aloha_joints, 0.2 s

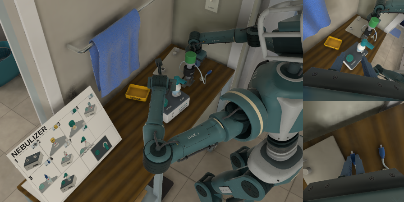R joints 79 11 -102 46 -102 80 119, 605 -174 23, 4 -27 -96, -98 -17 0, 12. L joints 92 85 -88 130 -85 48 -3, 421 232 245, 48 -52 -71, -73 -68 1, 51. Torso joints 398. Base. Camera -306 881 1196, 53 -42 -74, -62 -78 1
[1.607, 1.491, -1.535, 2.269, -1.479, 0.839, -0.049, 0.46, 1.384, 0.196, -1.780, 0.808, -1.786, 1.398, 2.082, 0.11, 0.398, 0.000, 0.000, 0.000]

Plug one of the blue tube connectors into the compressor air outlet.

[1.624, 1.419, -1.507, 2.340, -1.563, 0.884, 0.129, 0.46, 1.418, 0.212, -1.771, 0.843, -1.776, 1.431, 2.080, 0.06, 0.398, 0.000, 0.000, 0.000]
